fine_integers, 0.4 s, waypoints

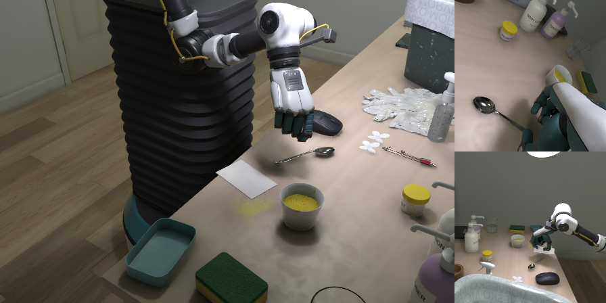R 472 -251 64, -9 7 -99, 76 -64 -11, 14, tips 17 26 106, 17 67 108, 6 43 74, -10 40 66, -21 39 60. Camera 795 -957 546, -47 68 -57, 82 57 0
47229,-25148,6439,-27603,-12795,818,1437,1678,2601,10638,1717,6734,10773,610,4342,7437,-968,4038,6595,-2145,3931,5961

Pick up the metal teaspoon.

47122,-25042,1130,-27802,-12112,1690,1452,1681,2593,10639,1689,6697,10768,653,4347,7432,-972,4038,6625,-2127,3933,5992
